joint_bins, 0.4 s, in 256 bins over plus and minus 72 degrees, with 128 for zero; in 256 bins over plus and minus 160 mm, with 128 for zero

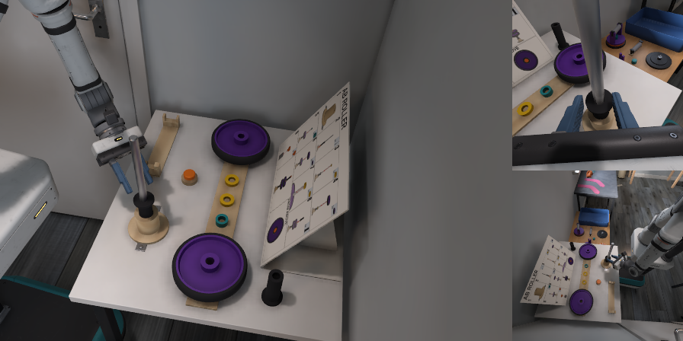R joints -68 37 133 -68 59 -11, 346 236 145, 65 -51 -56, -62 -79 -1, 40. Torso joints 479. Camera 729 -376 952, -13 67 -73, 96 26 7

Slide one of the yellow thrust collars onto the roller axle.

128 127 124 116 122 117 128 128
